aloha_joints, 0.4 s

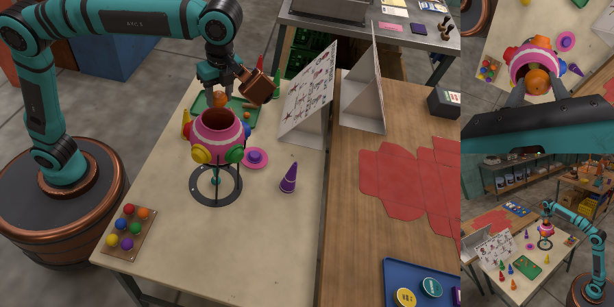R joints 34 12 70 0 97 45, 654 -394 381, 1 0 -100, 98 19 1, 47. Base. Camera 440 -1004 928, 25 59 -77, 94 -33 6
[0.588, 0.213, 1.225, 0.006, 1.695, 0.787, 0.43, 0.000, 0.000, 0.000]

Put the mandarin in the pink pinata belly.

[0.624, 0.226, 1.220, 0.004, 1.696, 0.776, 0.41, 0.000, 0.000, 0.000]
